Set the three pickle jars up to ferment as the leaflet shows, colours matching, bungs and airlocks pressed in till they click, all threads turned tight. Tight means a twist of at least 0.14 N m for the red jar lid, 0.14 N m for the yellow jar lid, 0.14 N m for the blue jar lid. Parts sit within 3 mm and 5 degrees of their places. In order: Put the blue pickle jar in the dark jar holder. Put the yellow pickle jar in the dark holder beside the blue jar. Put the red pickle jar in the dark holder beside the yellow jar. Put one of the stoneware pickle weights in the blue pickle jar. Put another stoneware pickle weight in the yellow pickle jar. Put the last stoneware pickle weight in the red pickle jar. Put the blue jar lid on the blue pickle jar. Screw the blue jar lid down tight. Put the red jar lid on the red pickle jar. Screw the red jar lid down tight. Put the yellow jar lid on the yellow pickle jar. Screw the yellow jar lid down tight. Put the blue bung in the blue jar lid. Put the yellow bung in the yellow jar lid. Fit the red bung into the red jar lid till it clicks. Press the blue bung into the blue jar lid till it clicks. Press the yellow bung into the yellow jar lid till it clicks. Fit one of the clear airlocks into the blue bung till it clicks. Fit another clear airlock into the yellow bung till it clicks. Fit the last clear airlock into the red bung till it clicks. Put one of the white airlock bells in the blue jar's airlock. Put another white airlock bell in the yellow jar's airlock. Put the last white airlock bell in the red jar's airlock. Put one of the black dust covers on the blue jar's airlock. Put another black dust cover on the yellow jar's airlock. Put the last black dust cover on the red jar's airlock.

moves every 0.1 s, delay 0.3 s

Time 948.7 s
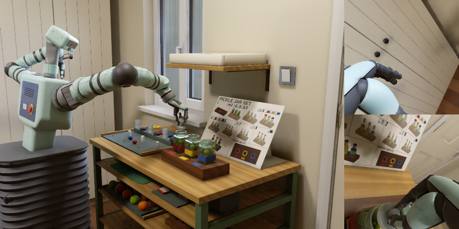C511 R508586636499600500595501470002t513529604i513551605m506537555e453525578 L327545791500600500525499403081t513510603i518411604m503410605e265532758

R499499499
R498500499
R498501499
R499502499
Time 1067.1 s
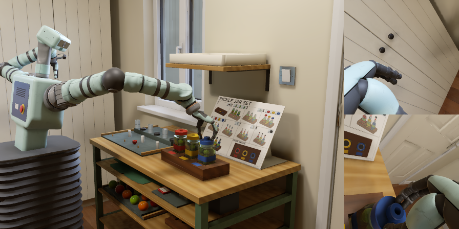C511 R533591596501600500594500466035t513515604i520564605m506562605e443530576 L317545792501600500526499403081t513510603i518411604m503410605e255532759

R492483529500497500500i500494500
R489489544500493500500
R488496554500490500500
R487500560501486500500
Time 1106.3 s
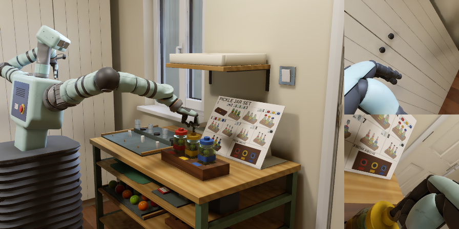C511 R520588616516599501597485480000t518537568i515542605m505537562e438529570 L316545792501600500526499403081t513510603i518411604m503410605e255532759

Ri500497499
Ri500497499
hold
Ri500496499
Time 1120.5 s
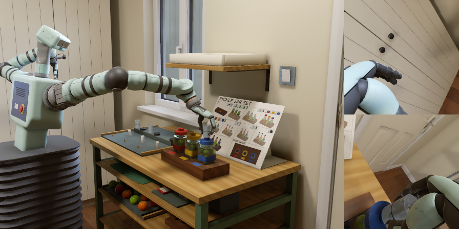C511 R533586596503600498579497439024t513522604i520558605m505558604e446530580 L316545792501600499526499403081t513510603i518411604m503410605e255531759

R500500499
R499497500
R499495500
R499495500
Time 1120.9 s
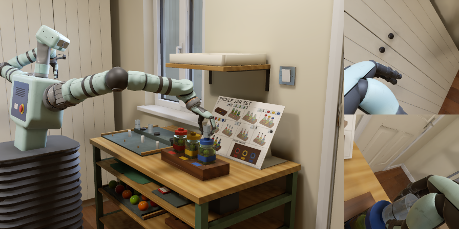C511 R533587596503600498579497439024t513522604i520559605m505559604e446530580 L316545792501600499526499403081t513510603i518411604m503410605e255531759

hold
hold
hold
Rt501513497i499493499m500494498
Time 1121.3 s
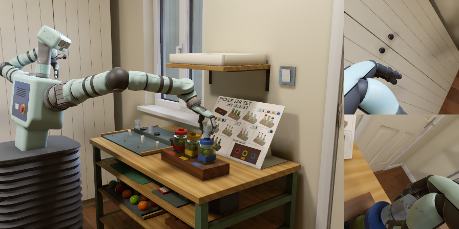C511 R533586596502600498580497439024t513522604i520558605m505558605e446530580 L317545792500600500526500403081t513510603i518411604m503410605e255532759

Rt499500500i500499500m500499500
R498496500t500499500i500501500m500501500
Rt500499500i500502500m500502500
Rt500499500i500502500m500502500
Rt500498500i500502500m500503500
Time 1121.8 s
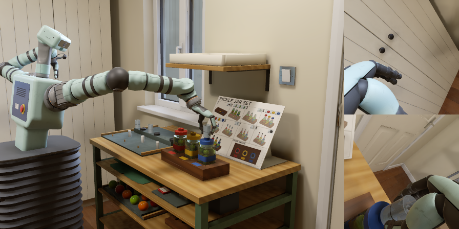C511 R533586596502600498580497439027t513519605i520559605m505559605e446530580 L317544791500600500526500403081t513510603i518411604m503410605e255532759

Rt500492500i500507500m500507500
Rt500493500m500506500
Ri500504500m501503500
hold
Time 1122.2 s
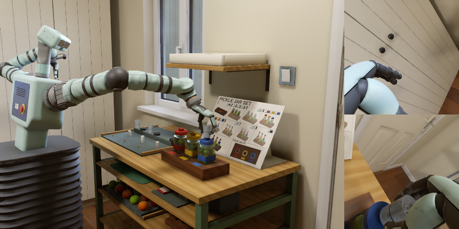C511 R533585596502600498580497439032t513518605i520562605m505562606e446530580 L317545792500600500526499403081t513510603i518411604m503410605e255532759

R499494499500500501500i500499500
R499486499501500502500
R499477501i500501500m500501500
R498470502501500501500
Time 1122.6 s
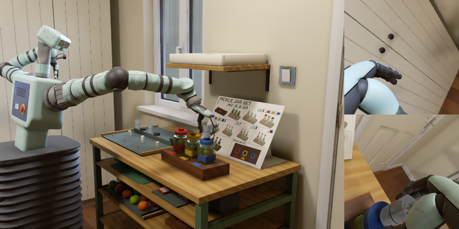C511 R533585596502600498580498439042t513512605i520567605m505567606e446530580 L317545792500600500526499403081t513510603i518411604m503410605e255532759

R494471510
R488480522500499500500
R482491536500497500500e500493504
R477500547500495500500e501493506
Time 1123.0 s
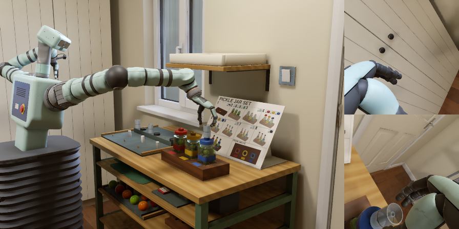C511 R532575597500600500580500439043t513511605i520568605m506567606e445528580 L317545792500600500526500403081t513510603i518411604m503410605e255532759

R475506553500493500500
R473510555500490500500
R473512556500488501500
R473513555500486501500
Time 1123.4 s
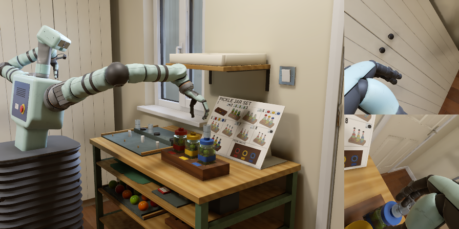C511 R524573615500600500583500444044t513511605i520568605m506567606e445525581 L317545792500600500526500403081t513510603i518411604m503410605e255532759

R472513556501484501500
R472513556501483501500
R473513556501482500500
R473513556501481500500e511499529
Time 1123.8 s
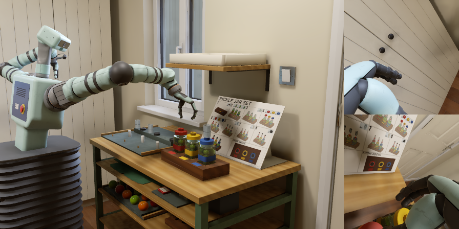C511 R513578640501600499592499462044t513511605i520568605m506567606e448525587 L317545792500600500526499403081t513510603i518411604m503410605e255532759

R472513556501480501500
R472513556501480501500
R473513556501481501500
R473513556501482500500
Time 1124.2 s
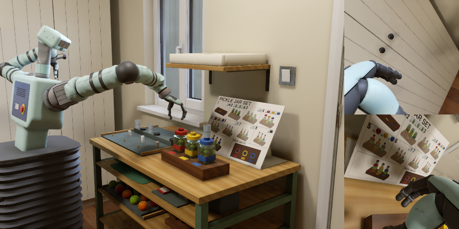C511 R501585665501600499599499488044t513511605i520568605m505567606e452524597 L317545792500600500526499403081t513510603i518411604m503410605e255532759

R473513556501482500500
R473513556501483500500
R473513556501484500500
R473514556501486500500
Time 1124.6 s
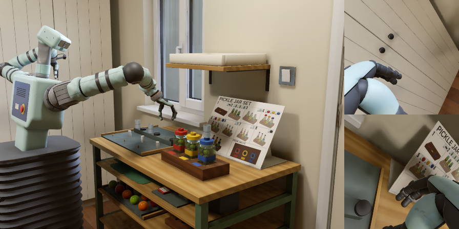C511 R489591690500600499599500517044t513511605i520568605m505567606e457526612 L317545792500600500526499403081t513510603i518411604m503410605e255532759

R473514555501488500500
R474512554501490500500
R476511550501493500500
R479510543501496500500
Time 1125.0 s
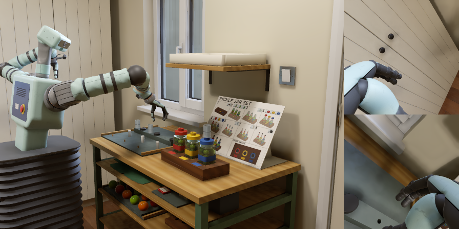C511 R478597716500600499592500538044t513511605i520568605m505567606e458530632 L317545792500600500526499403081t513510603i518411604m503410605e255532759

R484509532501498500500
R489508520501499500500
R494505510501499500500
hold
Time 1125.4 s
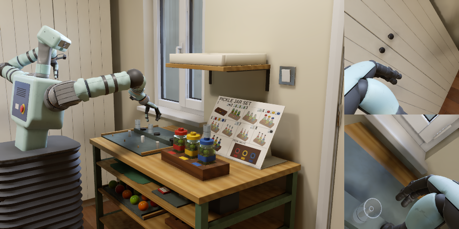C511 R468602737500600499588500547044t513511605i520568605m505567606e453536652 L317545792500600499526499403081t513510603i518411604m503410605e255532759

hold
hold
R500499499
R500503499
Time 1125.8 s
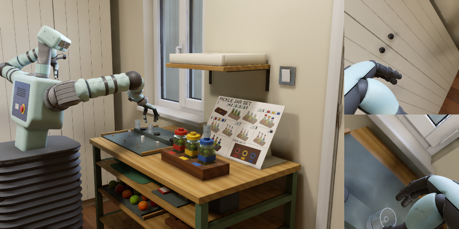C511 R466604741500600499588500548044t513511605i520568605m505567606e451538658 L317545792500600499526499403081t513510603i518411604m503410605e255532759

R499509498
R499515498
R500521498
R500521498
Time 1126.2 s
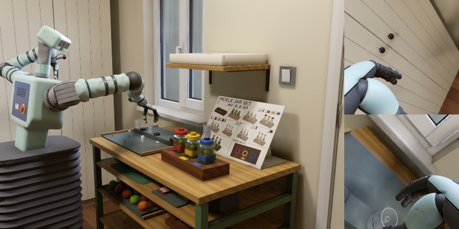C511 R466606741500600500588500548044t513511605i520568605m505567606e451539658 L317545792501600499526499403081t513510603i518411604m503410605e255532759

R499517498
R500510498t500506500i500494500m500494500
Rt500511500i500489500m500488500
Rt500512500i500488500m500487500
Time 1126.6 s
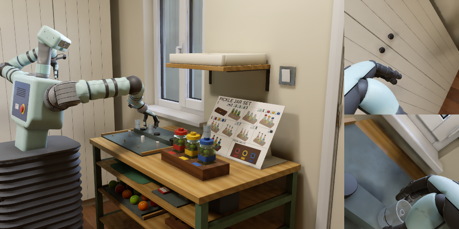C511 R466615741500600499588500548044t513511605i520568605m505567606e451544659 L317545792501600499526499403081t513510603i518411604m503410605e255532759

Rt500503499i499498499m500498499
Rt500511497i499496498m500496497
Rt501521493i498492497m499491495
Rt502526491i499488497m499488495
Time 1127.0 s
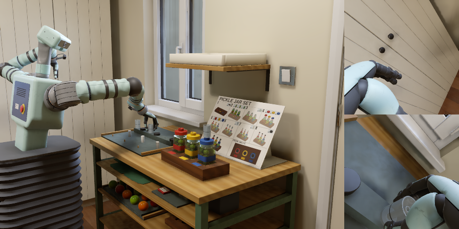C511 R466617741500600500588500548027t513519605i521558606m506558606e451546660 L317545792501600499526499403081t513510603i518411604m503410605e255532759

Rt501517495i499492498m500491497
Rt501515496i499493499m500492498
hold
hold
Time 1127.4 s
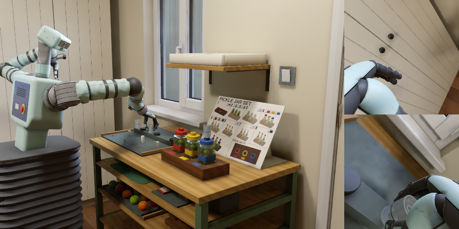C511 R466617741500600500588500548024t513521604i520558605m505558605e451546660 L317545792501600499526499403081t513510603i518411604m503410605e255532759

hold
hold
R501499498
hold
hold
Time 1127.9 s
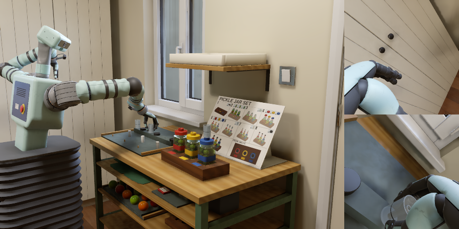C511 R466617741500600500588500548025t513521604i520559605m505559605e451546660 L317545792501600499526499403081t513510603i518411604m503410605e255532759

hold
R500490498
R500480497
R502473493
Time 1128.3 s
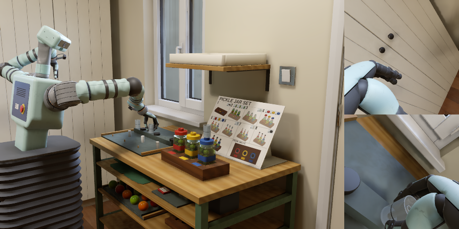C511 R466617741500600500588500548025t513521604i520558605m505559605e451546659 L317545792501600499526499403081t513510603i518411604m503410605e255532759

R505468486500501500500
R512468471500503500500t501517495i499492498m500491497
R519471457500505500500t501520494i499490497m500490496
R523475448500508500500t502522493i499489497m500489496
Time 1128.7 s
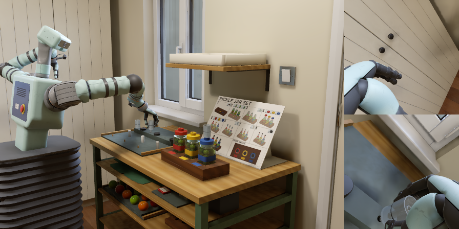C511 R467610740500600500588500548025t513521604i520558605m505559605e451541657 L317545792500600499526499403081t513510603i518411604m503410605e255532759

R524478443500511501500t502523492m500488495
R525480441499514501500
R526481441499516500500
R525482441499517500500
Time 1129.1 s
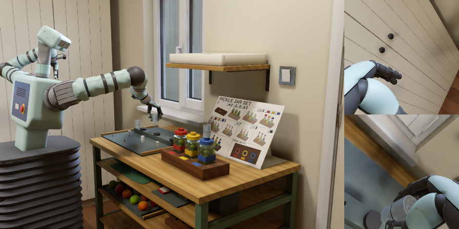C511 R474598723501600501591499541024t512521604i520558605m505558605e456531641 L317545792501600499526499403081t513510603i518411604m503410605e255532759

R525482441499519501500
R526482441499520501500
R526482440499520500500
R525482440499521500500
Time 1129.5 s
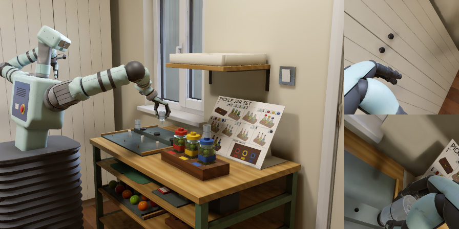C511 R485589697501600501598499519024t512521604i521558605m505558605e457525620 L317545792501600499526499403081t513510603i518411604m503410605e255532759

R525482441499521500500
R525482441499519500500
R525482441499518500500
R526482441499517500500
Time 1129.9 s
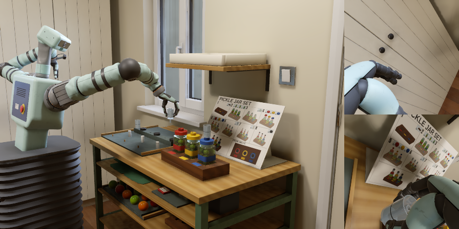C511 R496582671500600501599500488024t512521604i521558605m505558605e453522602 L317545792501600499526499403081t513510603i518411604m503410605e255532759

R526483441499515500500
R525486441499513499500
R524492443499510499500
R520502452499507500500
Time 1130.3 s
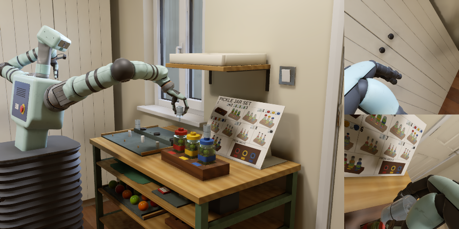C511 R508574645500600501592501462024t512521604i521558605m505558605e448522589 L317545792501600499526499403081t513510603i518411604m503410605e255532759

R515511464499504500500
R508516479
R503516491
R500509497t503520493i498491497m499490496
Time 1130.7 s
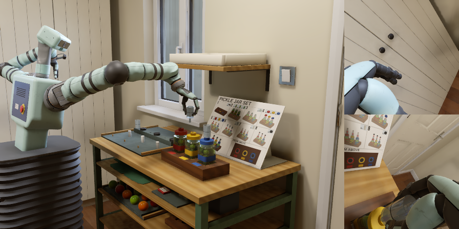C511 R518572622499600501585501448024t512521604i521558605m505558605e444524581 L317545792501600500526499403081t513510603i518411604m503410605e255532759

Rt503515495i498493498m500492497
hold
Rt501516496
Rm500493498
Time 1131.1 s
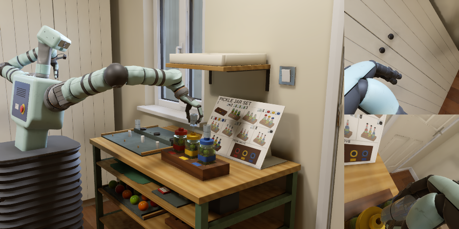C511 R521578616500600500585500447024t513521604i520558605m505558605e444526579 L317545792500600500526499403081t513510603i518411604m503410605e255532759

hold
hold
R498498501
hold
